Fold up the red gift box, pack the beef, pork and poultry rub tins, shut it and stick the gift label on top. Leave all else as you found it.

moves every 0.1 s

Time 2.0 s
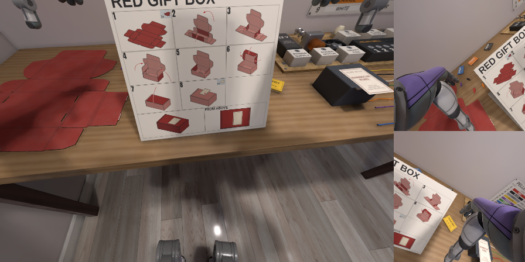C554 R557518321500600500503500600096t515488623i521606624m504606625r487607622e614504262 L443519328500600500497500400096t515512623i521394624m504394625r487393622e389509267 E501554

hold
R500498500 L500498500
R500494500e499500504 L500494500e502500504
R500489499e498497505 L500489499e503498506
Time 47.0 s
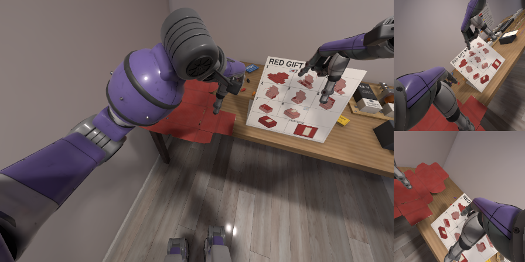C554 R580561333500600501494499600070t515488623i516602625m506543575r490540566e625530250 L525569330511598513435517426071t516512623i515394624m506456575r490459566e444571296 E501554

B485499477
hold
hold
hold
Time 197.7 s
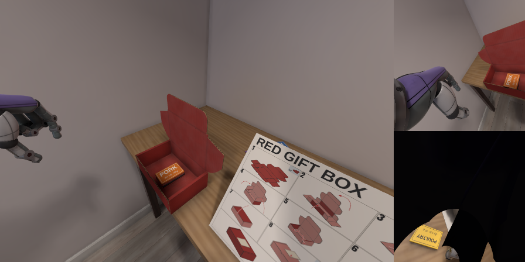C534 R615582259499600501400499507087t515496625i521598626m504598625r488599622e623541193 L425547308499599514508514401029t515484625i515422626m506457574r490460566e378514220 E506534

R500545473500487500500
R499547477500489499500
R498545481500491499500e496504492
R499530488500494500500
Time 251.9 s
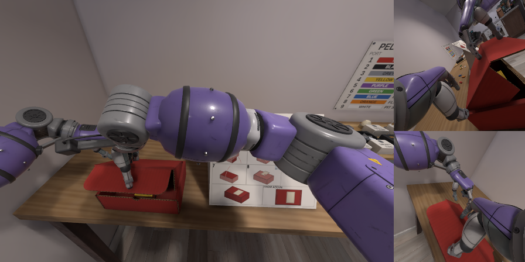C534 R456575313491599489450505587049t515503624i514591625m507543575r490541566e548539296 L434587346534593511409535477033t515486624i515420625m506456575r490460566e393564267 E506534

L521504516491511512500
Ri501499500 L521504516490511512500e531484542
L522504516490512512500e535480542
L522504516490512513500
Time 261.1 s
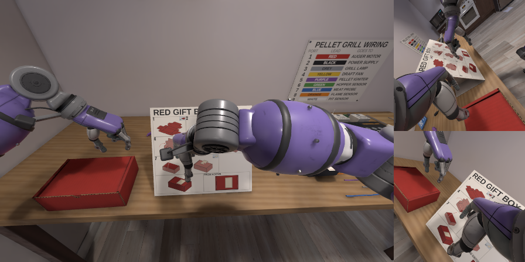C534 R491578322491600501460495591049t515503624i515591626m506544574r490541566e578541289 L439573335493599512402495481033t515487625i515420625m506456575r490460566e386551267 E506534

B494460486
B494459486
B494460486
B494461486
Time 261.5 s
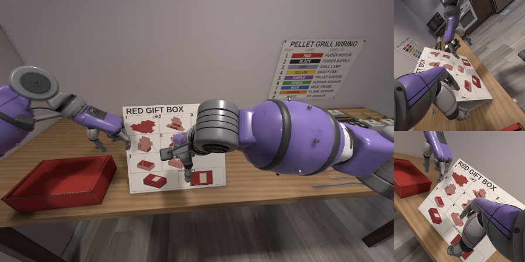C534 R491578322491600501460495591049t515503624i515591626m506544574r490541566e578541290 L439573335493599512402495481033t515487625i515420625m506456575r490460566e386551267 E506534

B494463486
B494465487
B495467488
B495468489
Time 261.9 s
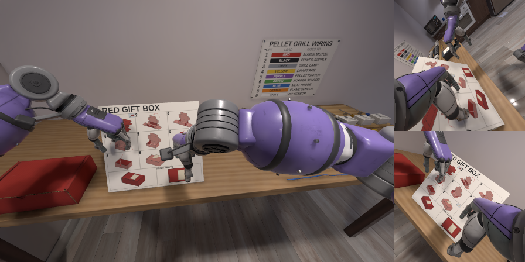C534 R491578322491600501460495591049t515503624i515591626m506544574r490541566e578541290 L439573335493599512402495481033t515487625i515420625m506456575r490460566e386551267 E506534

B495471490
B496473490
B497476491
B497480493
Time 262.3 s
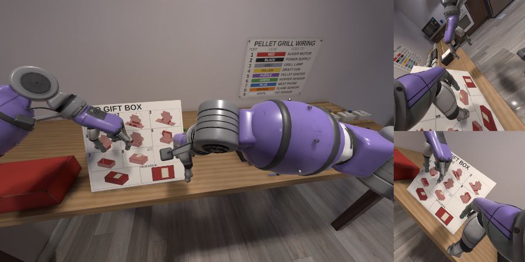C534 R491578322491600501460495591049t515503624i515591626m506544574r490541566e579541289 L439573335493599512402495481033t515487625i515420625m506456575r490460566e387551267 E506534

B497483494
B498487495
B499490496
B499494498
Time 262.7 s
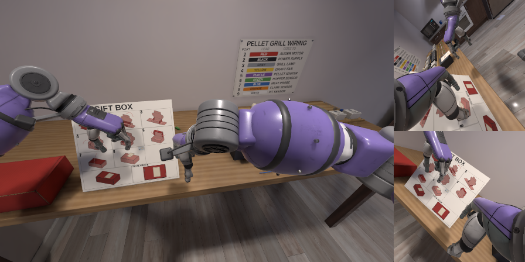C534 R491578322491600501460495591049t515503624i515591626m506544574r490541566e580541289 L439573335493599512402495481033t515487625i515420625m506456575r490460566e388551267 E506534

hold
hold
hold
hold
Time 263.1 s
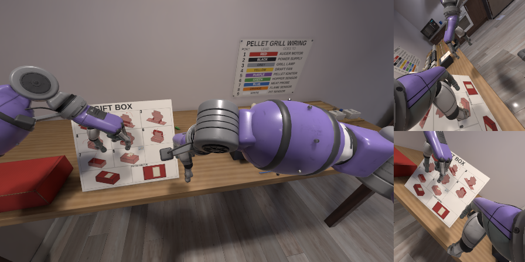C534 R491578322491600501460495591049t515503624i515591626m506544574r490541566e581541289 L439573335493599512402495481033t515487625i515420625m506456575r490460566e389551267 E506534

hold
hold
hold
R518503507504506498500t500503500i500499500
R537506514509511497500t500509500i500493500
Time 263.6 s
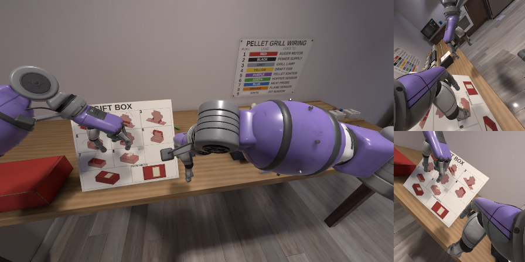C534 R494578323492600504462494592049t515503624i515591626m506544574r490541566e582541288 L439573335493599512402495481033t515487625i515420625m506456575r490460566e389551267 E506534

R547506518511513497500t500512500i500490500
R547505518511512497500t500511500i500490500e528502483
R546504519511510498500t500510500i500490500e530502480
R546503519511508499500t500509500i500489500e530504477
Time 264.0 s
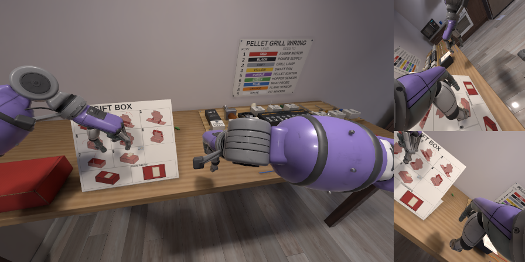C534 R514580331498598521478479595030t515516624i515579626m506544574r490541566e595543281 L439573335493599512402495481033t515487625i515420625m506456575r490460566e388551267 E506534

R547502519511507499500t500505500i500496499e530505475
R547501519511505500500t501509499i501488498m501500499r500500499e530504472
R546499520511503501500t500499500i500496500m501500500e530504469
R547498521512502502500t500501500i500498500e529503466
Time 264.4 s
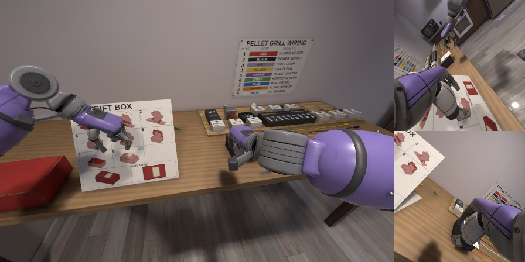C534 R534580340500593536486464592016t516525624i516568625m507544574r490541566e607545269 L439573335493599512402495481033t515487625i515420625m506456575r490460566e388551267 E506534

R547498520512500503500t501516496i502486496m500500499r500500498e526504465
R548497520513498504500t500501500i499500500m499500500r500500501e525502463
R548496520513496505500t500506499i500494499r500499500
R544495519512495505500t499492502i498508502m500500501r500500501
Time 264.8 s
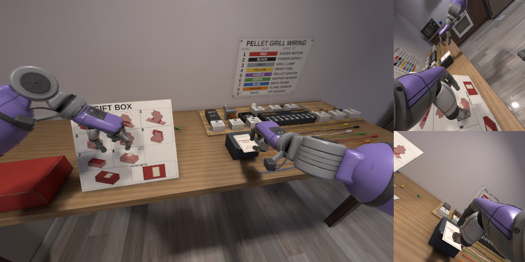C534 R553579350494585552486447584010t515529623i516564624m506544574r490540566e617546254 L439573335493599512402495481033t515487625i515420625m506456575r490460566e388551267 E506534

R528497512
R509499504503499502500
hold
R500500500500500500500
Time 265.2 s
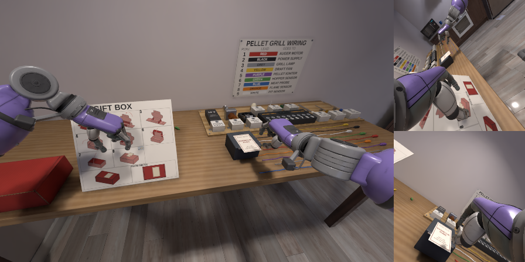C534 R561578353489581558485441579016t515525624i515568625m506544574r490540566e619546249 L439573335493599512402495481033t515487625i515420625m506456575r490460566e388551267 E506534

hold
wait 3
R499500500
hold
R499500500
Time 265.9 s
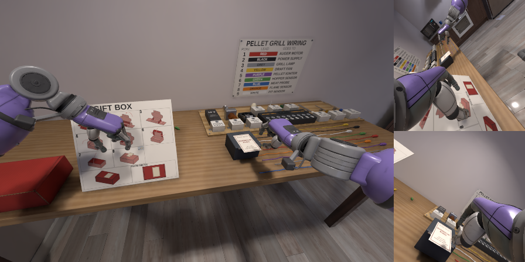C534 R560578353489581558485441580017t515525624i515568625m506544574r490540566e619546249 L439573335493599512402495481033t515487625i515420625m506456575r490460566e388551267 E506534

hold
hold
hold
R500502499508500502500
R499504498516500503500
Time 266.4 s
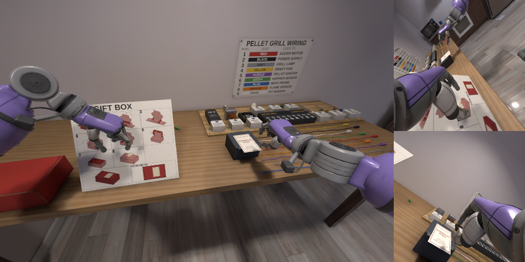C534 R560578353488576564486435575017t515525624i515569625m506544574r490541566e619548249 L439573335493599512402495481033t515487625i515420625m506456575r490460566e388551267 E506534

R499507497520499504500
R498507498520499504500
R498514499519500503500e491534491
R498520502517500503500e487535494
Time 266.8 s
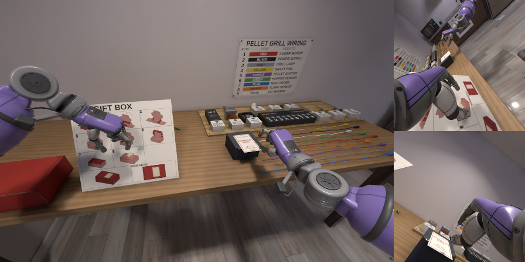C534 R559582353485556582489417555017t515525624i515569625m506544574r490541566e617562244 L439573335493599512402495481033t515487625i515420625m506456575r490460566e388551267 E506534

R497529506511499502500
R497536509
R497531513
R497521515
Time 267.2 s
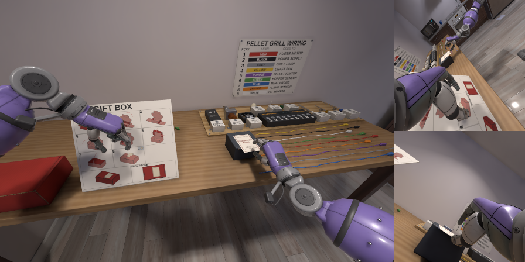C534 R558594358483550585490413549017t515525624i515569625m506544574r490541566e611574244 L439573335493599512402495481033t515487625i515420625m506456575r490460566e388552267 E506534

R497512518
R497504518
R498500512
R499500504
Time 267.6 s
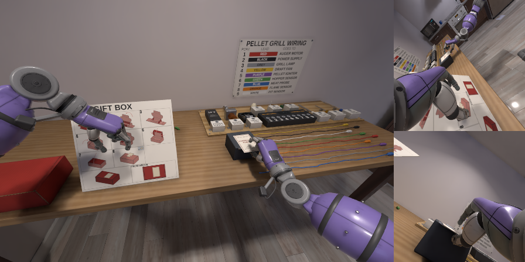C534 R557596364483550585490413549017t515525624i515569625m506544574r490541566e606577249 L439573335493599512402495481033t515487625i515420625m506456575r490460566e388551267 E506534

hold
hold
R500498499t500506500i500495500
R501497498
R501498497t500506500i500495500
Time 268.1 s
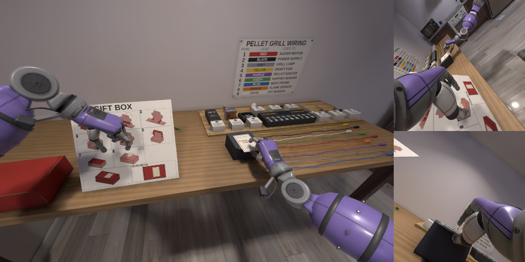C534 R557595363483550585490413549011t515529625i515565625m506544574r490541566e607577249 L439573335493599512402495481033t515487625i515420625m506456575r490460566e388551267 E506534

Rt500505500i500495500
R500501498t500505500i500495500
R500501498t500505500i501495500
R501501498t500505500i501495500
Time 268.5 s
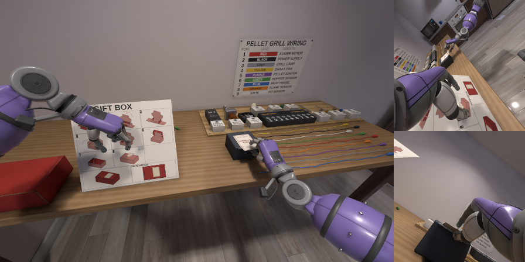C534 R557596362483550585490413549002t515535625i516560626m506544574r490541566e607577248 L439573335493599512402495481033t515487625i515420625m506456575r490460566e388551267 E506534

R501500498t500505500i501495500e503497500
Rt500505500i500495500
R500500499t500505500i500495500
Rt500502499i500497499
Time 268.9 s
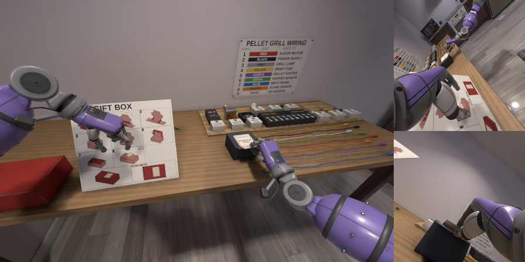C534 R557595362483550585490413549000t515540625i516554626m506544574r490541566e608576248 L439573335493599512402495481033t515487625i515420625m506456575r490460566e388551267 E506534

Rt500507498i501493498m500500499r500500499
R500500500t501511496i502489496m500500497r500500497
R500499500t501513495i502488495
R499495501t501512496i502487495m500500497r500500497
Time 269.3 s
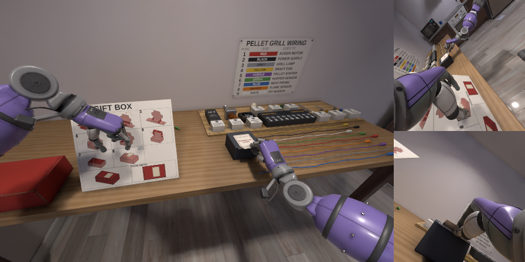C534 R558595362483550585490413549000t515541624i516553626m506544572r490541563e608576248 L439573335493599512402495481033t515487625i515420625m506456575r490460566e388551267 E506534

R498490503m500500497r500500497
R498486504m500500497
R498483506m500500497r500500497
R498481508m500500497
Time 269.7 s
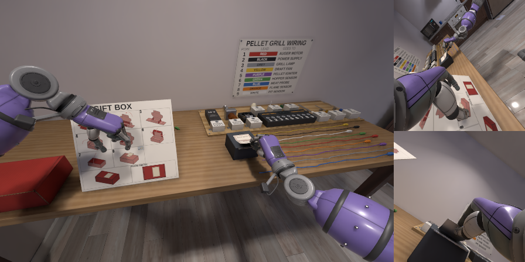C534 R557590363483550585490413549000t515542624i516553626m506544568r490541560e608574249 L439573335493599512402495481033t515487625i515420625m506456575r490460566e388551267 E506534

R498480508m500500497r500501497
R498476509
R498472509m500500497r500501498e503484511
R499469508e505480510
